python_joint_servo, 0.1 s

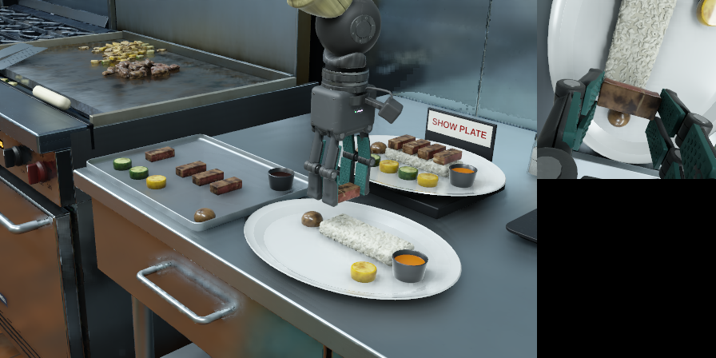R joints 110 14 -6 65 2 -44 70, 902 -457 85, 0 0 -100, -100 -5 0, 54. Torso joints 846. Camera 242 -1113 458, 58 72 -37, 78 -62 2
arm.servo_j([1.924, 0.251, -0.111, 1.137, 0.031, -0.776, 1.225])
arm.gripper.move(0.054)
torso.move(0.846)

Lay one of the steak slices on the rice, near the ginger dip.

arm.servo_j([1.890, 0.305, -0.117, 1.050, 0.027, -0.821, 1.177])
arm.gripper.move(0.052)
